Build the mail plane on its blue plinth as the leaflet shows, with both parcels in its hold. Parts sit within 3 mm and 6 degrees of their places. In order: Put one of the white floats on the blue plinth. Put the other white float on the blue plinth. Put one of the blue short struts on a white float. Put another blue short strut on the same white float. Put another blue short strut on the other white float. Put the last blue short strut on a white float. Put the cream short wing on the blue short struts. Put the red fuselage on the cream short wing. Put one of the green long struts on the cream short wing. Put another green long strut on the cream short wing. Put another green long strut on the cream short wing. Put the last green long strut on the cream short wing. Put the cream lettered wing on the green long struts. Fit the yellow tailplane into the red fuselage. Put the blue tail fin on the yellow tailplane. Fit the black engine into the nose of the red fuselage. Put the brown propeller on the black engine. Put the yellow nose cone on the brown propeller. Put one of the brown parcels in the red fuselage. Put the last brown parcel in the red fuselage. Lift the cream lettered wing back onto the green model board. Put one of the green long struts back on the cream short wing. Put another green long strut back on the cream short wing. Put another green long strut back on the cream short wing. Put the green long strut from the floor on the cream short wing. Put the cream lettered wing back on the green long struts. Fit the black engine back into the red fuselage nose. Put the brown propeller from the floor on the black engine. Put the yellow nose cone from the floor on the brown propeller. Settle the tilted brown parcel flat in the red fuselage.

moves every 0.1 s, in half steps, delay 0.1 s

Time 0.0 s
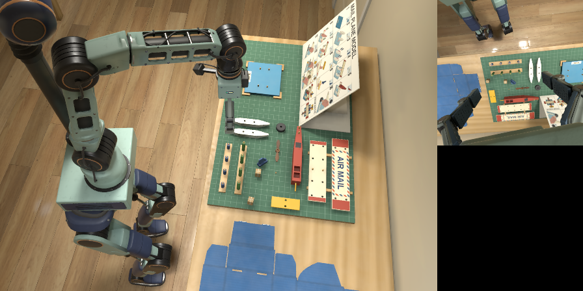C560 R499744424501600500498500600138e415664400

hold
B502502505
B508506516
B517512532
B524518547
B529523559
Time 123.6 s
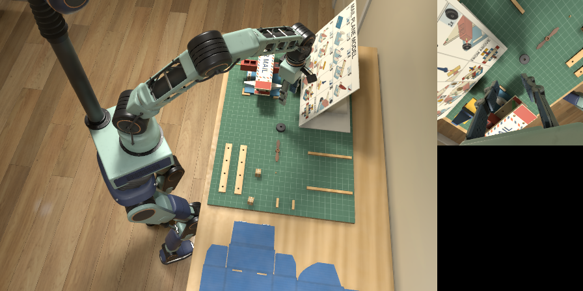C560 R553794468501600500431501428056e486686425

R485578444498528501500
R492560472500514500500
R498538489500504500500
hold
hold
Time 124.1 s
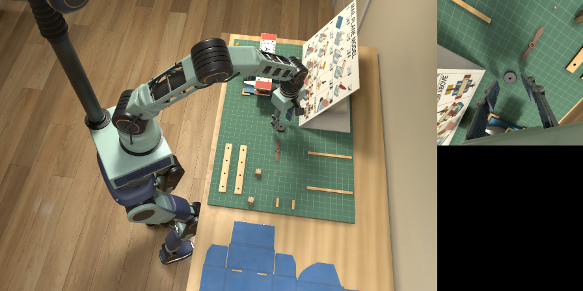C560 R550810458500600500420500441056e489688422

hold
hold
R500518500
R500534500
R500534500498500501500
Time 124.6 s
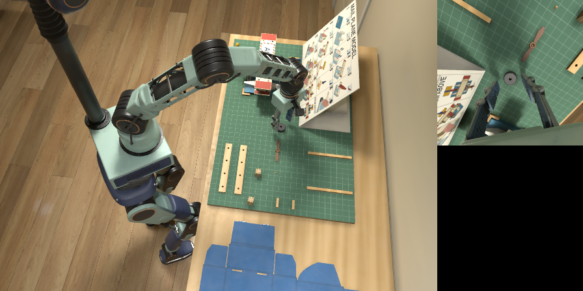C560 R550812458500600500420500440056e490690423

R500526500498500501472
hold
R500504500
hold
hold
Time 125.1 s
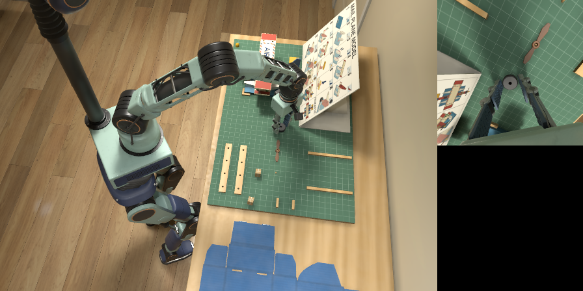C560 R550817458500600499420499440035e492692423

hold
R500498500
R497484499502500499490
R492470498
R466468497499496498500
R436476502498492497500
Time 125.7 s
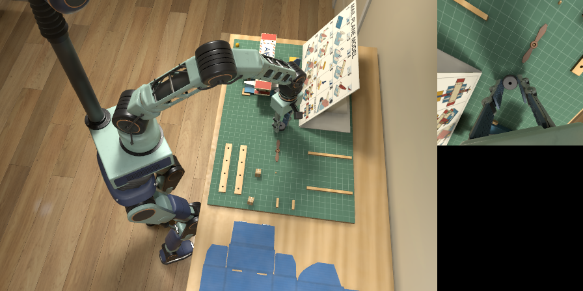C560 R550814458501600500420500440035e490690423

R409486516497482490500
R392496530496472486500
R388500551493468481500
R399498566492468479500
R412498575490470476500
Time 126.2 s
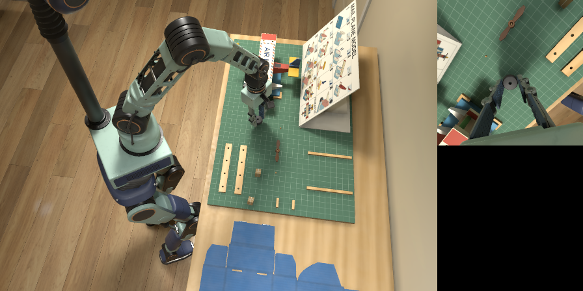C560 R525810464513599498433507426035e472675430

R428498574490474476500
R441498573489476474500e460492564
R450496572488478472500
R459494572485480467500
R463492574482480459500
